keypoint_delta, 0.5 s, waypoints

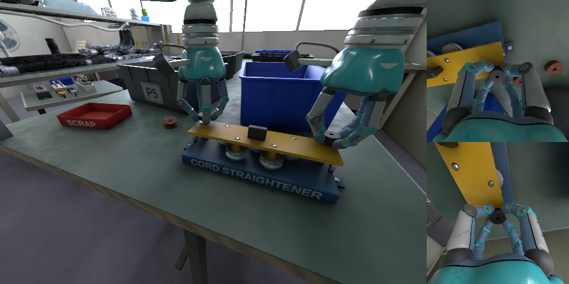R 194 132 227, -1 100 0, 99 1 16, 22, tips 0 -17 122, 17 0 123, 0 18 123, -18 0 123. L -19 133 313, 1 100 0, -98 1 -19, 22, tips 0 17 122, 18 0 122, 0 -18 123, -17 0 123. Base. Head 22 32. Camera 212, 0 54 84, 100 0 0

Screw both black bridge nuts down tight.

R501499500503499466496499534t500492500i508500500m500507500r493500500 L502499499505499469493499535t500507501i506500500m500495500r491500500 B500500500
